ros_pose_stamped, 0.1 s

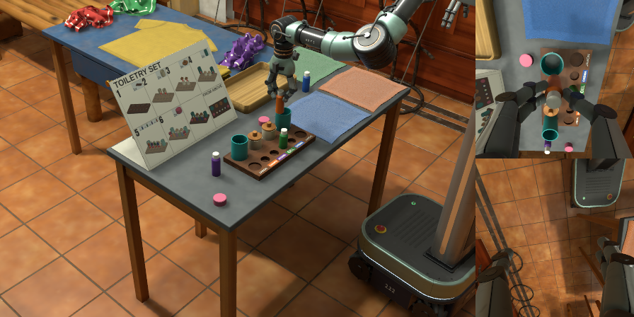R 293 -398 205, 0 0 -100, 0 100 0, 126, tips 0 -75 146, 12 74 147, -12 74 147. L 390 501 164, 0 0 -100, -100 -9 0, 20, tips 0 19 145, 12 -18 146, -12 -17 146. Base. Camera -703 1699 1117, 59 -54 -60, -67 -74 1
right_pose: {position: {x: 0.2933, y: -0.3980, z: 0.2048}, orientation: {x: 0.000, y: -1.000, z: -0.001, w: 0.001}}
right_gripper: {position: 0.1261}
right_thumb: {thumb_x: 0.0000, thumb_y: -0.0749, thumb_z: 0.1456}
right_index: {index_x: 0.0115, index_y: 0.0736, index_z: 0.1467}
right_middle: {middle_x: -0.0115, middle_y: 0.0736, middle_z: 0.1467}
left_pose: {position: {x: 0.3898, y: 0.5014, z: 0.1642}, orientation: {x: 0.738, y: -0.675, z: 0.000, w: 0.000}}
left_gripper: {position: 0.0200}
left_thumb: {thumb_x: 0.0000, thumb_y: 0.0195, thumb_z: 0.1452}
left_index: {index_x: 0.0115, index_y: -0.0177, index_z: 0.1464}
left_middle: {middle_x: -0.0115, middle_y: -0.0175, middle_z: 0.1465}
base: {forward: 0.0000, left: 0.0000, turn_left: 0.000}

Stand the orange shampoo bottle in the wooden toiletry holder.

right_pose: {position: {x: 0.2933, y: -0.3981, z: 0.2047}, orientation: {x: 0.000, y: -1.000, z: -0.001, w: 0.001}}
left_pose: {position: {x: 0.3710, y: 0.5331, z: 0.1642}, orientation: {x: 0.738, y: -0.675, z: 0.000, w: 0.001}}
left_gripper: {position: 0.0046}
left_thumb: {thumb_x: 0.0000, thumb_y: 0.0133, thumb_z: 0.1431}
left_index: {index_x: 0.0115, index_y: -0.0111, index_z: 0.1441}
left_middle: {middle_x: -0.0115, middle_y: -0.0125, middle_z: 0.1446}
